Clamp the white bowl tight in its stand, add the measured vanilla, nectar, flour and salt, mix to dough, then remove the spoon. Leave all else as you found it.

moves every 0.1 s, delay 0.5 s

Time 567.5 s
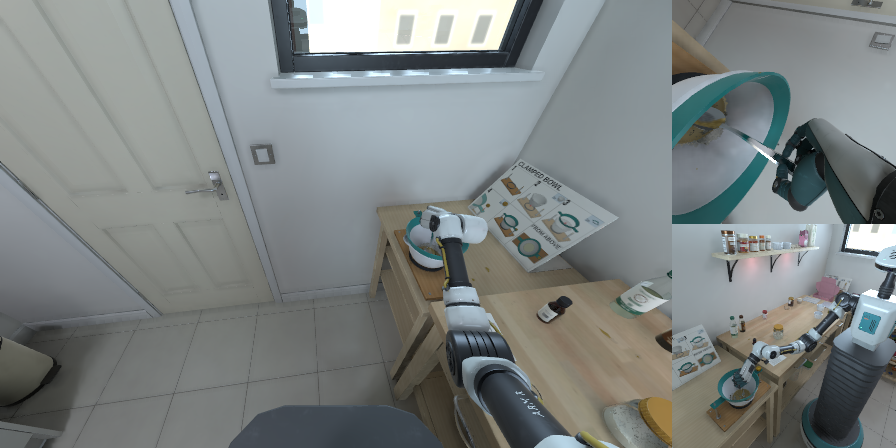C542 R587635408552548571415519549004t517533607i518559608m507544565r490542557l478541552e562616288 E500541

R518498484
R509498477499500499500
R496498474498500500500
R482499478
R472499487499500501500
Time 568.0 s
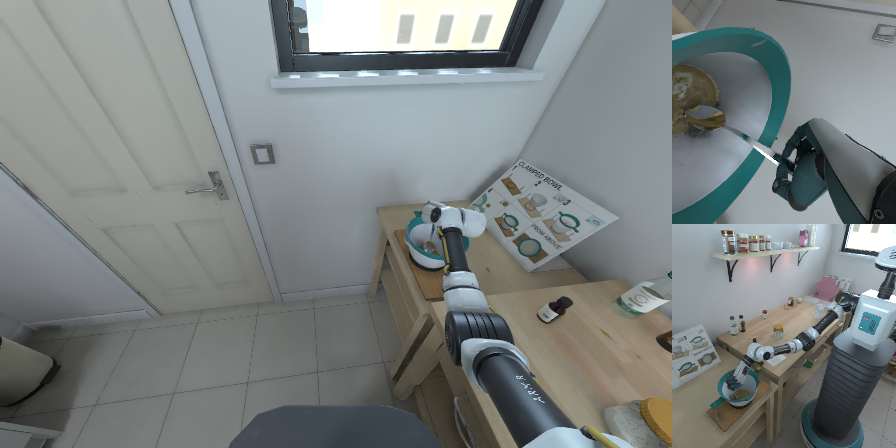C542 R591634414552546571415519550004t517533607i518559608m507544565r490542557l478541552e563610294 E500541

R468498501
R471497513500500501500
R481498523501500501500
R493498528502500501500
R507497527502500500500
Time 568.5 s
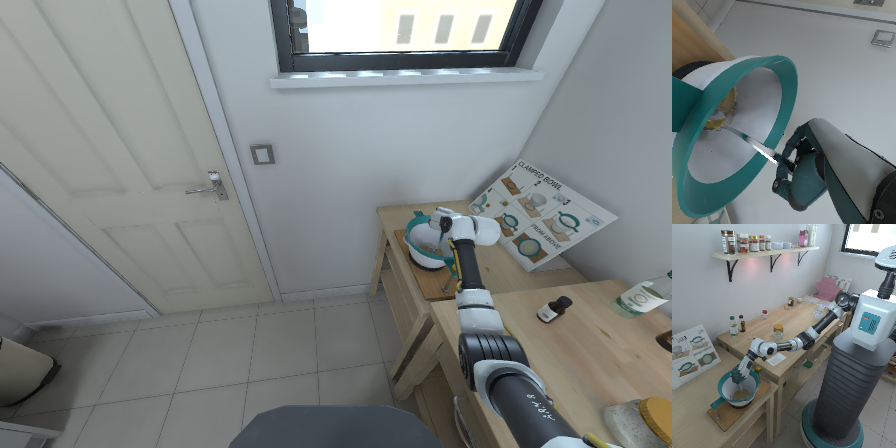C542 R593634404553547571415520549004t517533607i518559608m507544565r490542557l478541552e567617285 E500541

R518496520502500499500
R527496509502500498500
R530497498
R531497490500500499500
R528497484
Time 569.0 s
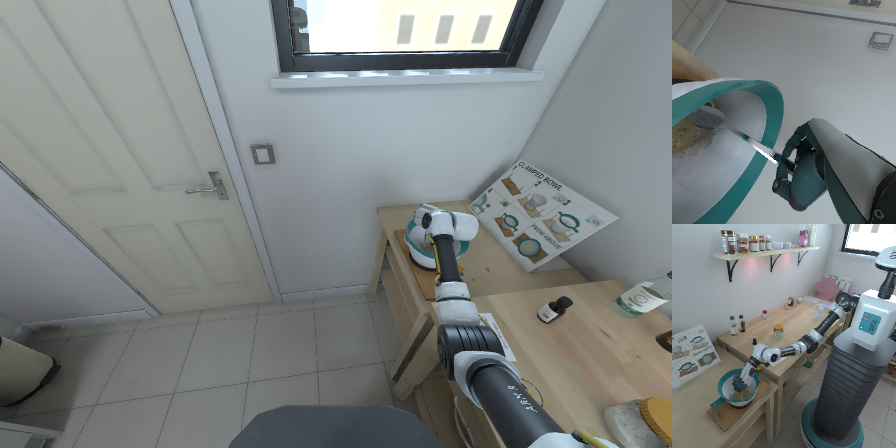C542 R583635412552548571415518549004t517533607i518559608m507544565r490542557l478541552e559615291 E500541

R517498475499500499500
R503499468498500499500
R486499465497500500500
R475497468497500501500
R466497478
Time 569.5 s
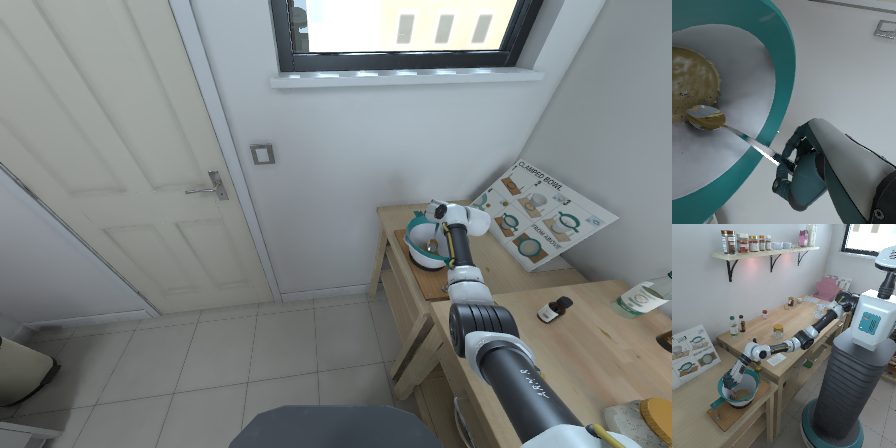C542 R596634416553545572415519550004t517533607i518559608m507544565r490542557l478541552e565607296 E500541

R461497490498500502500
R463497504499500502500
R468497516
R477499526502500501500
R487499533503500500500
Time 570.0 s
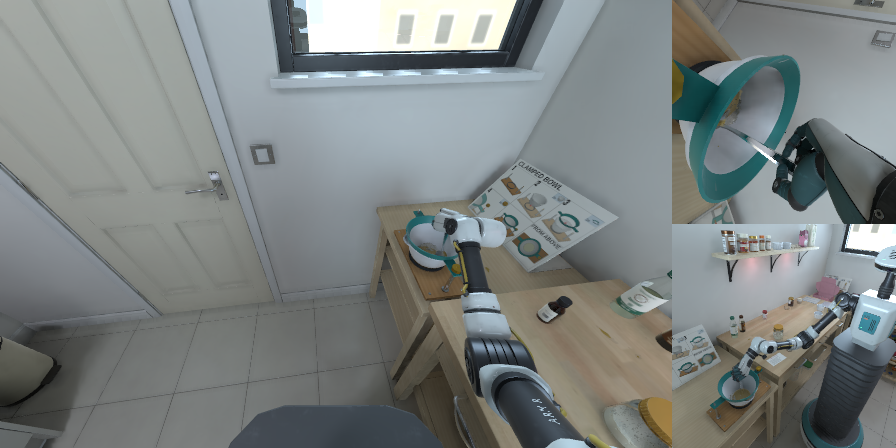C542 R596634402553548570415521549004t517533607i518559608m507544565r490542557l478541552e569618283 E500541

R502499535503500500500
R513498535503500499500
R525496529503500499500
R533495520503500498500
R537494507
